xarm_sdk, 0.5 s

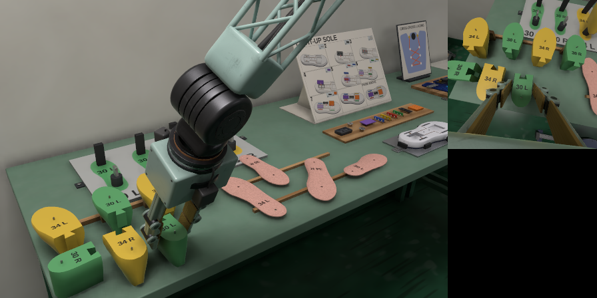R 758 -502 67, 3 -44 -90, -100 -7 0, 63. Camera 1027 97 570, -49 -75 -45, -83 55 0
arm.set_servo_cartesian([758.1, -502.4, 67.2, 179.8, -25.9, -86.1])
arm.set_gripper_position(302)

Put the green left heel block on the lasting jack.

arm.set_servo_cartesian([758.0, -502.5, 83.7, 179.8, -25.9, -86.1])
arm.set_gripper_position(208)
